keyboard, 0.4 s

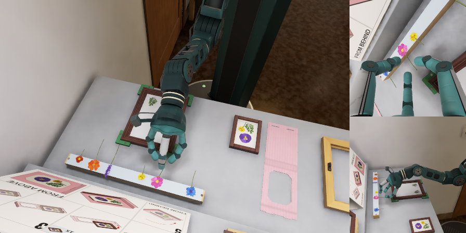R -30 645 279, -15 81 -57, 9 59 81, 32, tips 0 -24 153, 21 12 152, -21 12 152. Base. Camera 714, 0 84 55, 100 0 0

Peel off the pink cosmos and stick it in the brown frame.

> a2 f9 s13 k3 e6 l3
